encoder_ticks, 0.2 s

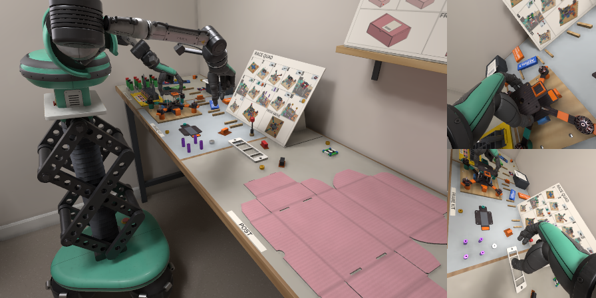R joints 37 109 -40 116 129 -49 -49, 387 -367 186, 1 0 -100, 65 76 1, 44, tips 15 17 124, 23 76 126, 6 76 125, -10 40 66, -21 39 60. L joints 82 44 -95 137 35 -92 93, 374 65 98, 3 4 -100, -100 0 -3, 71, tips 15 -4 124, 24 -90 125, 6 -90 125, -10 -43 56, -22 -42 51. Torso joints 297. Base. Camera -44 -1193 494, 42 78 -47, 88 -48 -1
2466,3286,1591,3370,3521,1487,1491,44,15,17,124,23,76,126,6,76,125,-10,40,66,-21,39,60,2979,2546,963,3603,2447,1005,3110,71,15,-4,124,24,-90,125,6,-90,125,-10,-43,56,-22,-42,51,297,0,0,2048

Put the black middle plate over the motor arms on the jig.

2466,3286,1591,3370,3521,1487,1491,44,15,17,124,23,76,126,6,76,125,-10,40,66,-21,39,60,2975,2539,960,3600,2442,1007,3109,56,15,-17,124,24,-85,125,6,-83,124,-10,-43,56,-21,-42,51,297,0,0,2048
